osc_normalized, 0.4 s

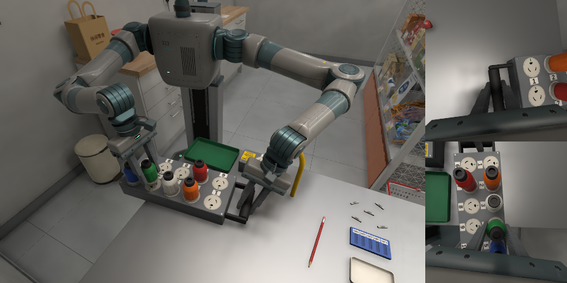R 636 105 114, 5 17 -98, 97 -25 1, 47. L 609 413 30, 23 -29 -93, -3 -96 29, 30. Camera 1000 440 646, -71 -24 -66, -31 95 -2

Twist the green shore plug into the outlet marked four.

[-0.001, -0.002, -0.033, -0.004, 0.015, 0.000, 0.42, 0.000, 0.000, 0.000, 0.000, 0.000, 0.000, 1.00]
